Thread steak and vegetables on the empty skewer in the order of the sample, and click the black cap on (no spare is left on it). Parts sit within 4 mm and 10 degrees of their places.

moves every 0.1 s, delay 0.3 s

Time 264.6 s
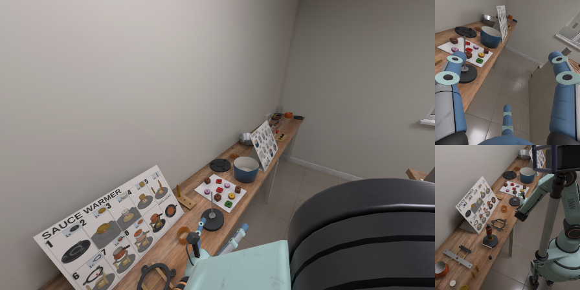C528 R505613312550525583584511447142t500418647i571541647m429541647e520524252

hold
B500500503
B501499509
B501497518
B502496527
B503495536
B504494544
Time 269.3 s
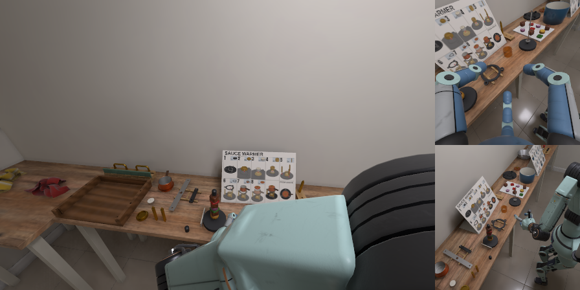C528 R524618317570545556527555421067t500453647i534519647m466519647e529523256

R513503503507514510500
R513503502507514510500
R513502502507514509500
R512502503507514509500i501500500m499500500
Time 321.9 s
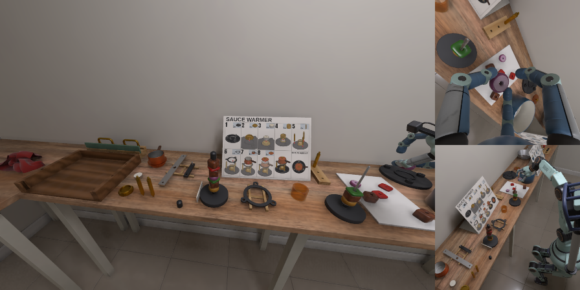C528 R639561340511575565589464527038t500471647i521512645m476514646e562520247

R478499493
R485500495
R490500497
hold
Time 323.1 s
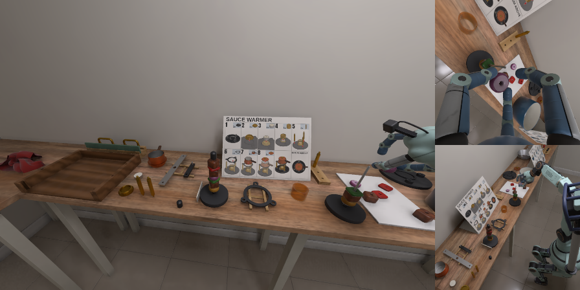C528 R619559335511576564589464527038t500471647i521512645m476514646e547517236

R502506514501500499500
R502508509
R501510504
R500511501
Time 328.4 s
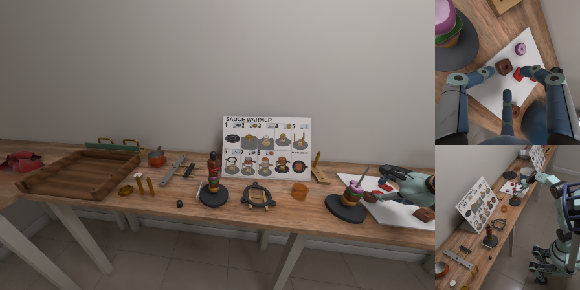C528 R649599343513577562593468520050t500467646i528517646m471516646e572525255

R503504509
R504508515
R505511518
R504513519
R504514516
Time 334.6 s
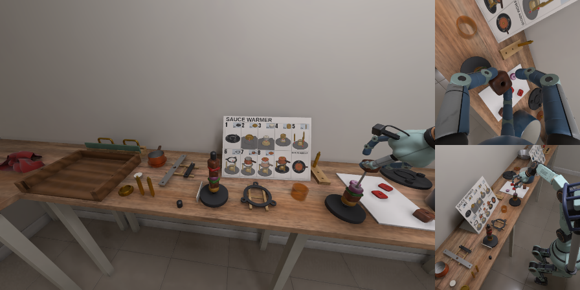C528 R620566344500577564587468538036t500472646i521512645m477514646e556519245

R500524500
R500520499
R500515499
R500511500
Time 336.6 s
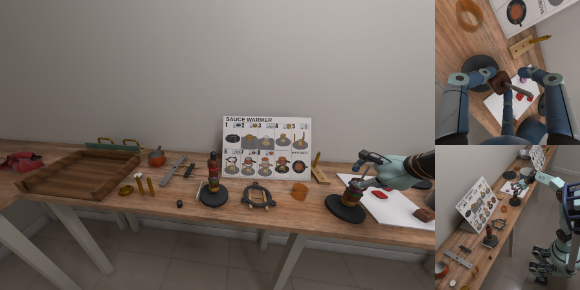C528 R620584344500577564587468538045t500469646i526515646m474516647e557519246

Rt500493502i507504502m493504502
Rt500477505i521512504m479512504
Rt500461503i532518503m466520502
Rt500462499i534519499m464520498
Rt500473496i526515496m475514496
Rt500486496
hold
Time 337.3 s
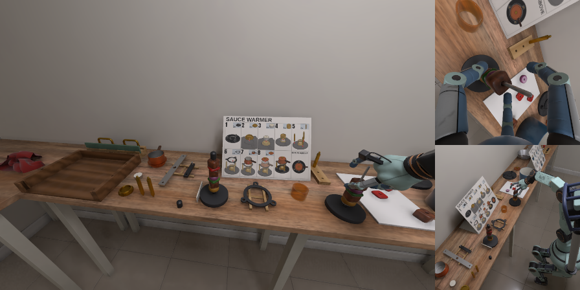C528 R620584344500577564587468538091t500445651i545526651m454527651e557519246

Rt500498499i502501499
R500499500t500505500i495497499m504497499
R500494500t500513500i490494500m510494500
R500487500t500512500i490494500
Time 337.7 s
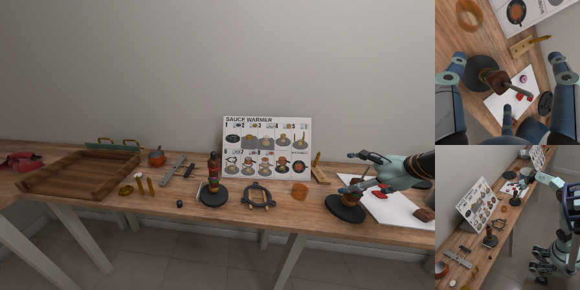C528 R620584344500577564587468538142t500418647i570541647m430541647e557519246

R500478500t500509500i490494500m509495500
R500470500t500506500i491494500m509495500
R500461500t500505500i491494500m509495500
R503456500t500505499i490495499m509495499
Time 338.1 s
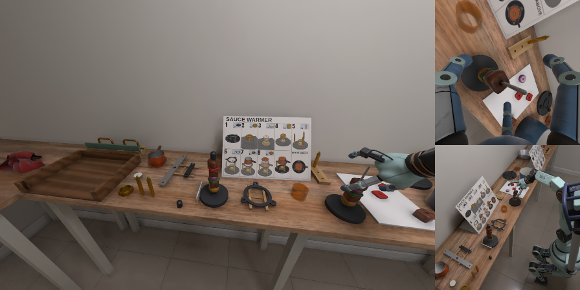C528 R620581344500577564587468538126t500429647i562536647m438535647e557519245

R517462502t500506500i490495500m509495500
R534473504t500508500i490494500m510495500
R545491506t500508500i489494498m510494500
R550506507t500509500i490494495m510494497
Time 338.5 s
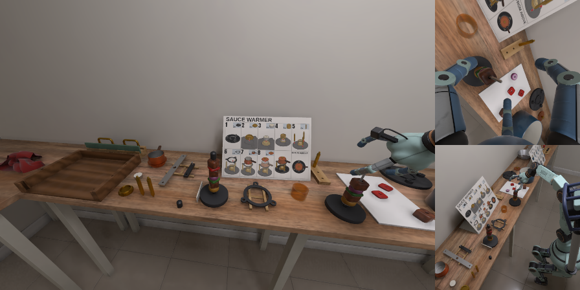C528 R621565344500577564587468538105t500436647i550529647m448529647e557519245

R550518507501499500500t500508500i490494491m510494493
R546525506t500508500i495497494m509495491
R540533505501499499500t500511495i497498495m504498494
R533541504t500512492m502499496
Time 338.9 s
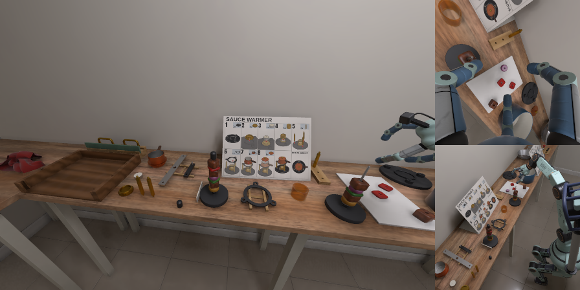C528 R638559346500577564587469538079t500446647i537522644m460523646e571523253

R525545503t500508495i498499498m502499498
R520546502500499500500t500501502i496498498m504497498
R516544502t500501499i500500499m500500499
R514538502t500503498i499499500m501499500
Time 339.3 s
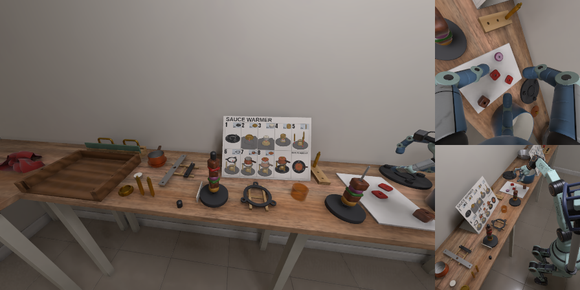C528 R656574349499577564586468540059t500460643i531518637m469518638e585531259

R510532501i498499500m502499500
R508525501t500501497i501501501m499501501
R506517501
R504512500t500500498
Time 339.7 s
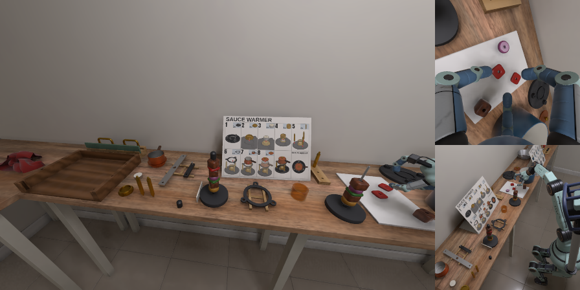C528 R664592349498577564586469541053t500463640i529517636m471517636e592536263

R502506500
Rt500500499
hold
hold
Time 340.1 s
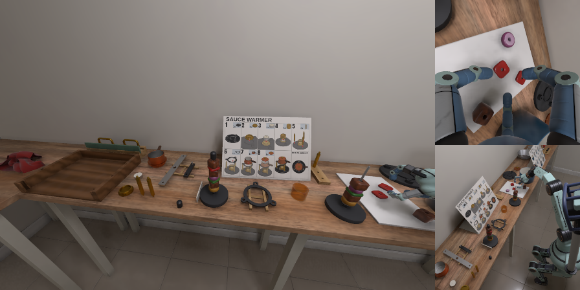C528 R666601350498577564586469541054t500465637i530517637m470517637e594538264

R500502504
R501506509
R501510515
R501514519
R501516519501499499500
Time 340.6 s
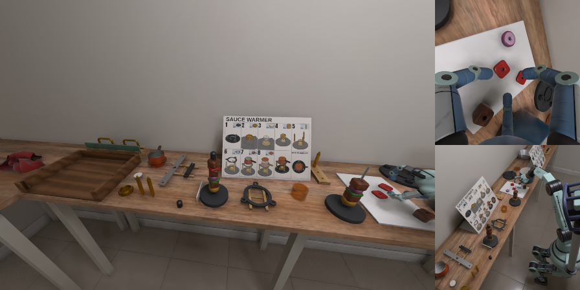C528 R667602350498577564586468540054t500465637i530518637m470517637e595539265

R501517516
R501515510500500500500
R501514505
R500511502
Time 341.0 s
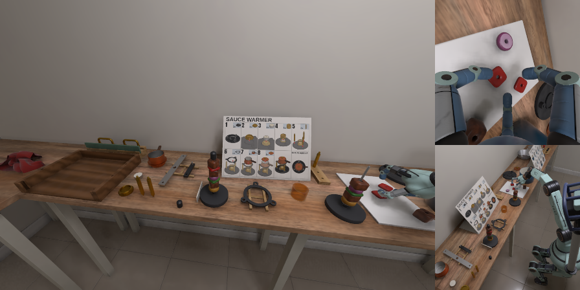C528 R667607358498577564585468541054t500465637i530518637m470517637e598544269

R500508501t500502498i498498496m502499496
R500505500t500503498i499499500m501500500
R500503500t500503499i497498499m503498499
R500502500t500503498i496498498m504498498
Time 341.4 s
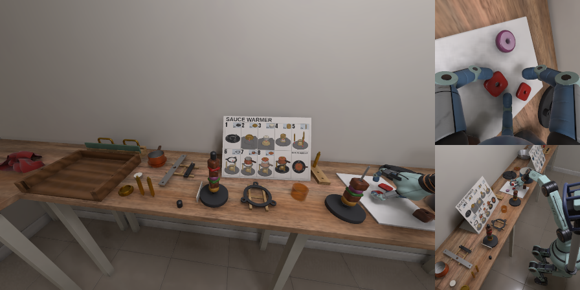C528 R667614361498577564585468541054t500465637i530518637m470517637e599547271

R500502500i497498497m503498497
R500502500t500502498i498499498
Rt500502499i496498499m504497499
R500501500t500499501i497498499m503498498
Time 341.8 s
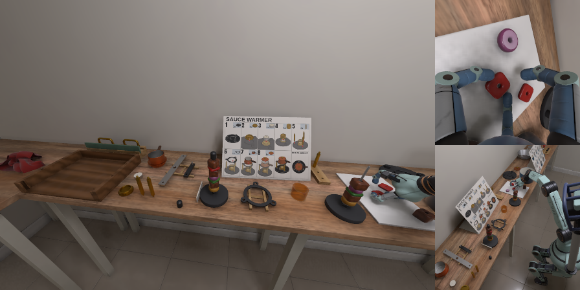C528 R668615361498577564585468541047t500468634i527516635m473516635e600547271

Rt500499501m504497498
Rt500500499i498499499
Rt500501499i498499499
hold
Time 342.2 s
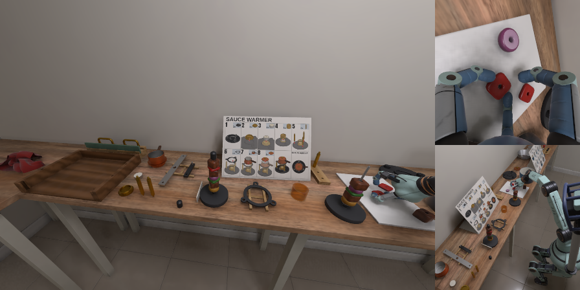C528 R668616361498577564585468541041t500470633i523513632m475515633e600547271

hold
R499496500
R499490500
R500481500
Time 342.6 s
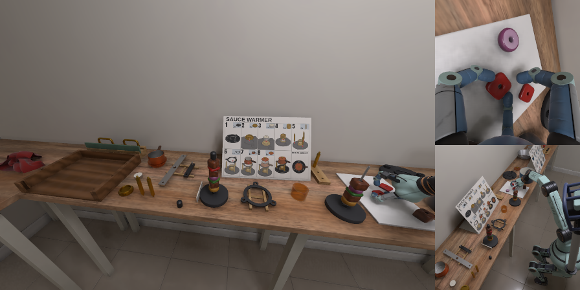C528 R668616361498577564586468541039t500469633i521512631m476515632e600547271

R500474499
R498466499
R495460498
R491455495500502500500t500502499m501497500
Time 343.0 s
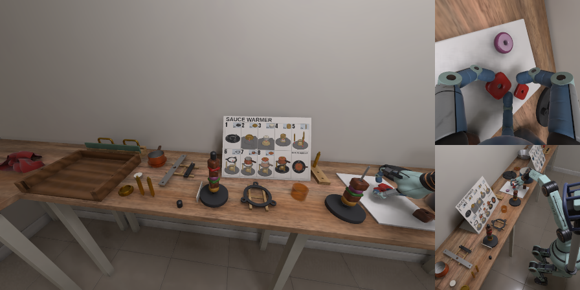C528 R667610361498577564585468541039t500469633i521512631m477514632e599546271

R487454492500503500500
R480455489500503500500
R475459487500504500500
R471462485500504500500
